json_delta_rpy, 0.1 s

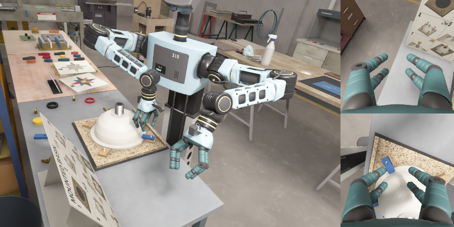R 317 49 117, 2 1 -100, 100 -2 2, 45, tips 19 -31 131, 19 31 131, -19 30 131, -19 -30 131. L 555 384 231, 62 -1 -79, -1 -100 0, 38, tips 18 27 131, 19 -27 131, -19 -27 131, -19 27 130. Base. Camera 1037 600 712, -74 -45 -50, -57 81 13

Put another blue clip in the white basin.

{"right": {"position": {"x": 10.1, "y": -5.6, "z": 6.3}, "rotation": {"roll": 0.1, "pitch": 0.0, "yaw": -8.0}, "grip": 0.40}}
